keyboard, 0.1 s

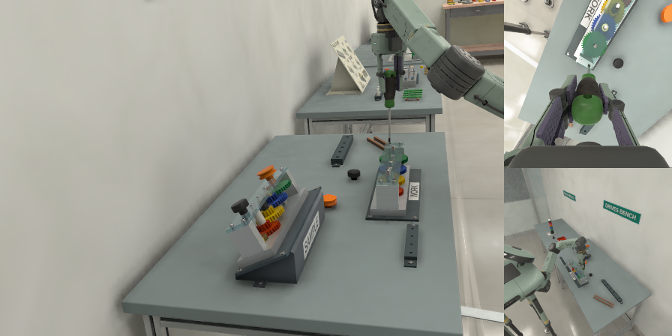R 363 297 1486, -1 100 0, -98 -1 -22, 33. Base. Camera 568, -4 32 95, 99 11 0

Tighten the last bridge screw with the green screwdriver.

> a1 e12 x32
